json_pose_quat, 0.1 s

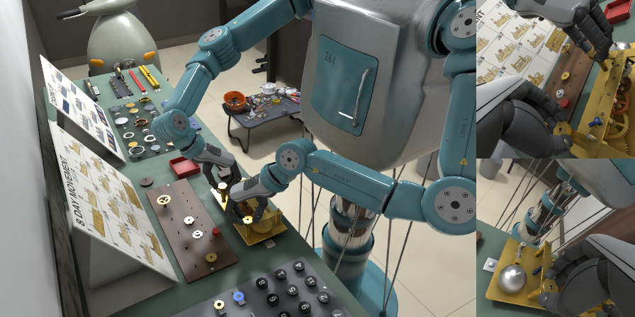R 415 -69 82, 0 0 -100, -92 40 0, 17, tips 16 31 124, 24 63 125, 6 63 125. L 413 74 84, -1 0 -100, -84 54 0, 17, tips 15 -30 124, 23 -62 125, 6 -63 125. Base. Camera 692 640 717, -34 -73 -59, -89 45 -4
{"right": {"position": [0.415, -0.069, 0.082], "rotation": [0.001, -0.550, 0.835, 0.002], "gripper": 0.017, "thumb": [0.016, 0.031, 0.124], "index": [0.024, 0.063, 0.125], "middle": [0.006, 0.063, 0.125]}, "left": {"position": [0.413, 0.074, 0.084], "rotation": [0.003, 0.477, -0.879, 0.000], "gripper": 0.017, "thumb": [0.015, -0.030, 0.124], "index": [0.023, -0.062, 0.125], "middle": [0.006, -0.063, 0.125]}, "base": [0.000, 0.000, 0.000]}

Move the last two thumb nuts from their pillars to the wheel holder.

{"right": {"position": [0.414, -0.068, 0.084], "rotation": [-0.001, -0.700, 0.714, -0.002], "gripper": 0.002, "thumb": [0.016, 0.038, 0.122], "index": [0.023, 0.058, 0.123], "middle": [0.006, 0.060, 0.123]}, "left": {"position": [0.414, 0.074, 0.084], "rotation": [0.001, 0.642, -0.767, 0.000], "gripper": 0.002, "thumb": [0.016, -0.041, 0.121], "index": [0.023, -0.057, 0.124], "middle": [0.006, -0.057, 0.123]}}
